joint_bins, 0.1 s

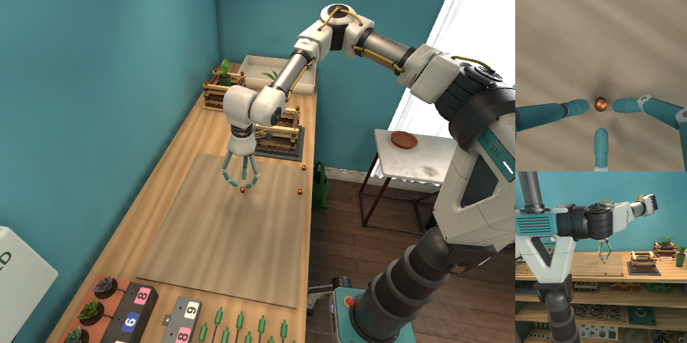R joints 104 45 -115 112 92 -72 -21, 553 -195 56, 0 0 -100, 7 100 0, 30, tips 0 -21 199, 19 10 200, -18 11 199. Torso joints 381. Base. Camera 461 407 721, 5 -70 -71, -99 -10 3

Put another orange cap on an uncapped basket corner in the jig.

126 128 127 127 126 130 128 44 128 128 128 128 128 128 128 128 128 128 128 128 128
